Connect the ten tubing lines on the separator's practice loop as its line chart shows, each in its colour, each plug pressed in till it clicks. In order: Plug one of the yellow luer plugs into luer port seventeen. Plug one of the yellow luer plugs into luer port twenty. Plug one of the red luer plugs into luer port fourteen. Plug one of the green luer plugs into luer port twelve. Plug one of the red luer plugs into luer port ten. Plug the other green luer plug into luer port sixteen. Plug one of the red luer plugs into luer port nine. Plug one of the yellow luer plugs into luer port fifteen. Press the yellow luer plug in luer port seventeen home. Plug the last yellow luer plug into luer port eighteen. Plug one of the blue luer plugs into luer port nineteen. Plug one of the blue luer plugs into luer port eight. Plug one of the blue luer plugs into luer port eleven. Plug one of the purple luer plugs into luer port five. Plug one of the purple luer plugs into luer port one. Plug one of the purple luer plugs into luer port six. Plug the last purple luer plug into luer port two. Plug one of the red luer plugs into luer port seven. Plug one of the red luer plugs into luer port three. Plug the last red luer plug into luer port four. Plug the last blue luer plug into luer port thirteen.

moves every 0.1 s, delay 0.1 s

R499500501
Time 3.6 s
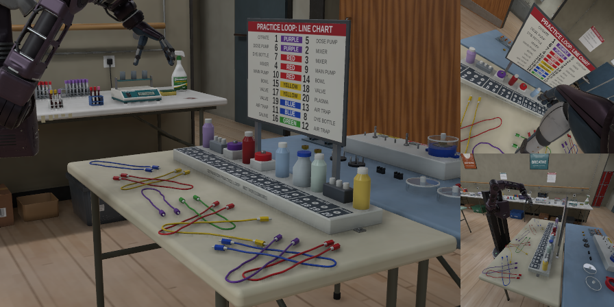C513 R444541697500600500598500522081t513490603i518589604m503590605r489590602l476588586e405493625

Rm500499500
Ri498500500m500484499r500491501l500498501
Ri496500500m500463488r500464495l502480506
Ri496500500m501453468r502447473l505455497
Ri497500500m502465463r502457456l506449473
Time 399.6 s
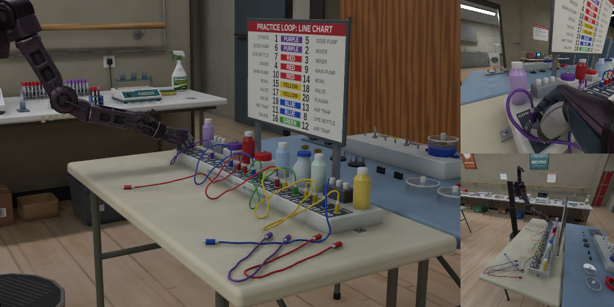C513 R461623795538572557591481463010t514524604i513556605m505536561r491534554l482533549e361576762

Ri500499500
Rt497497501
hold
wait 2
R501497501497503505500t496496500
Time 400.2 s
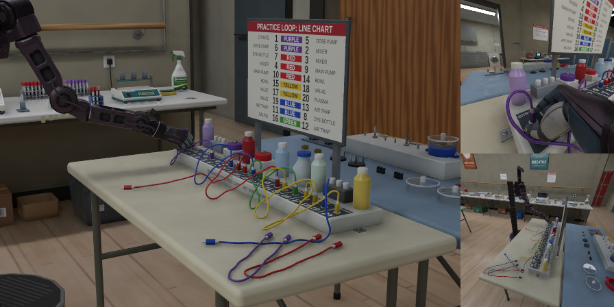C513 R461623795538572557591481463011t514523605i513556605m505536562r492534555l482533550e361576762

R502494502494508511500
R502491503493510514500
R501491502493511514500t501501500
R500494500495507509500t502502500
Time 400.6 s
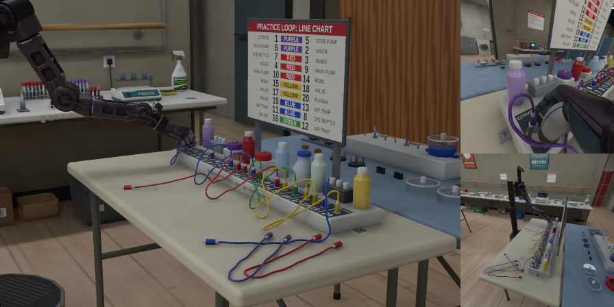C513 R461621795532581549589491455015t510519604i513556605m505536562r492534555l482533550e361575770

hold
hold
Rt501501500
hold
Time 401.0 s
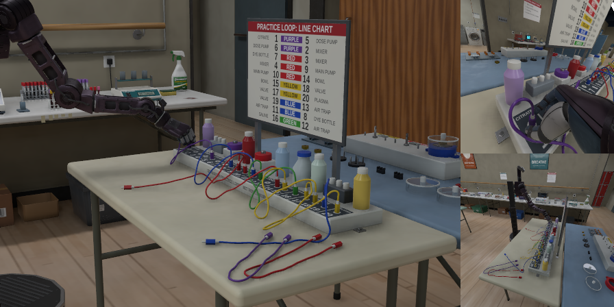C513 R462620795530584545587495452012t512521605i513556605m505536562r492534555l482533550e362573776

hold
Rt500505500i500497500
hold
Rt500505500i500497500
Rt500505500i500496500
Rt500505500
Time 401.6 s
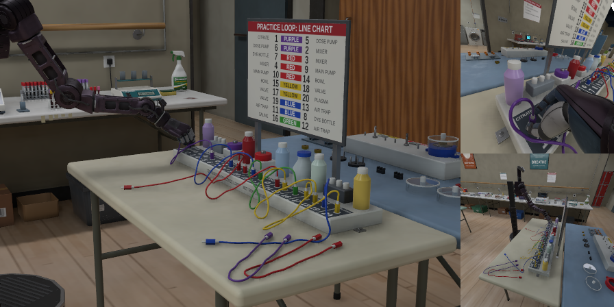C513 R462620795530584545587495452006t512526605i513554605m505536562r492534555l482533550e362573776

Rt500505500i500496500
Rt500500499i500496500
R499499500t501508497i501492497m500500499r500500499
Rt502518493i503484493m500500498r500500497l500500498
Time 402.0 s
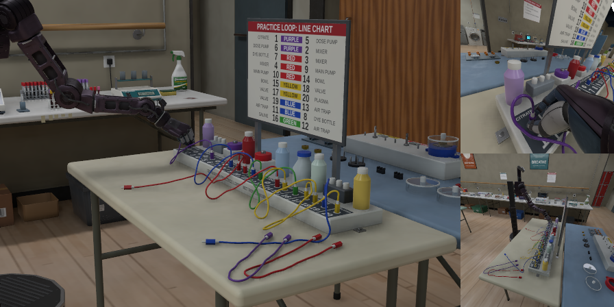C513 R462620795530584545587495452002t513529605i513551606m505536562r492534555l482533550e362573776

Rt503526489i504478489m500500497
Ri504479490m500500497l501500498
Rm500500497r500500498l501501498
R500498500m500500497r500500498
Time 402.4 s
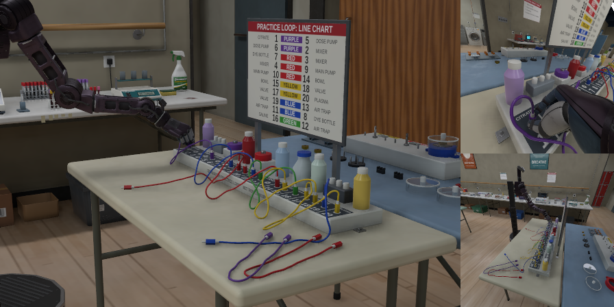C513 R461620795530584545587495452000t513531604i514549605m506536559r492534553l482533548e362573776

Rr500500498l500500498
Rm500500497r500500498l500500498
hold
Rm500500498r500501498l500500498
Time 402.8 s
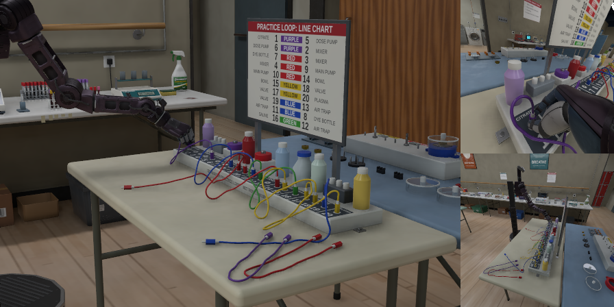C513 R462620795530584545587495452000t512531604i514549605m506536556r492534550l482533545e362573776

hold
R499499499m500501498r500501498l500501499
hold
hold
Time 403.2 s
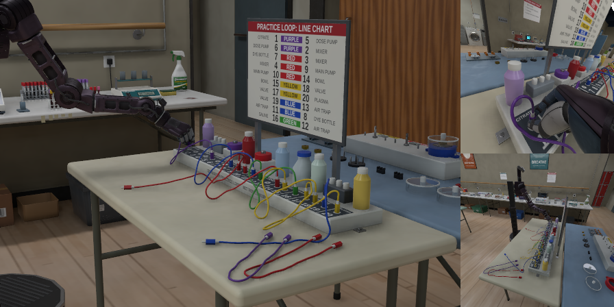C513 R462620795530584545587495452000t513531604i514549605m506537554r492535548l482534544e362573776

hold
R499500499501500499500t504527487i504476488r500501499l500501499
R499500499502500497500t504527486i504475487
R498500499503500496500
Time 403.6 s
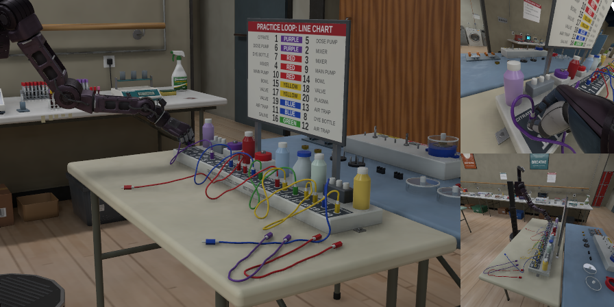C513 R462620795530584546587495452000t513531604i514549605m506538553r492535547l482535543e362573775

R498500499504500496500
R498500499503500496500
R499501499502500497500
R499503500
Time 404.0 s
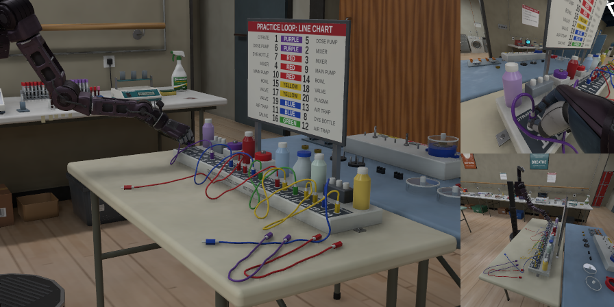C513 R461620794535580549587492451000t513532604i514550605m506538553r492536547l482535542e360574774

R499505500
R499506501
R499506501
R500506502
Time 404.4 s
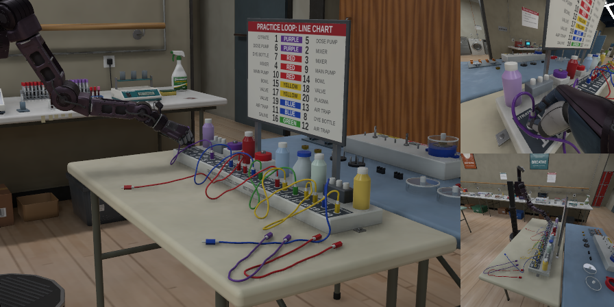C513 R461621794536579550587491451000t514532604i515550605m506537553r492536547l482535542e360575773

R501507502
R501507501
R500507499
R498507499t501527487i504473486
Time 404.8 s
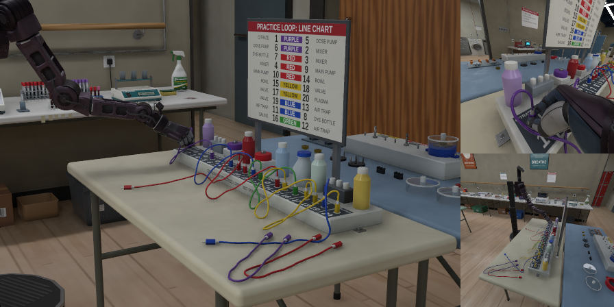C513 R462621794536579550587491451000t516532604i515550605m506537553r492536547l482535542e361574773

R497508500
R497508502
R497508503
R498509503
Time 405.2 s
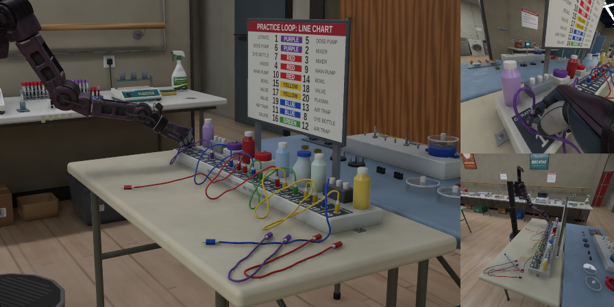C513 R461622794536579550587491451000t517533604i513550605m506537553r492536547l482535542e361574773

R499509502
hold
hold
R498507502
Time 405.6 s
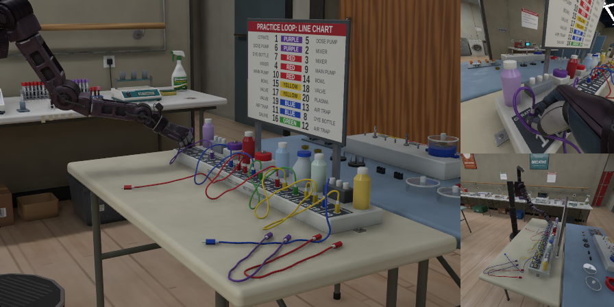C513 R461622794536579550587491451000t518533604i513550605m506537553r492536547l482535542e361574773

R498506502
R498505502
R498504502
hold
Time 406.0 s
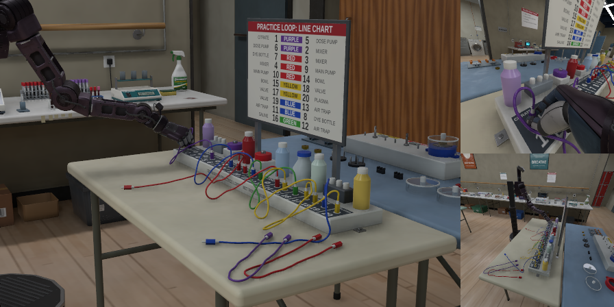C513 R461622794536579550587491451000t518533604i513550605m506537553r492536547l482535542e361574773

hold
R498503502
Rt498518492i504479491m500500502r500500501l501499502
R499502502t496503498i501493497m500499506r500499505l501497503
Rt495492501i500503500l500499505
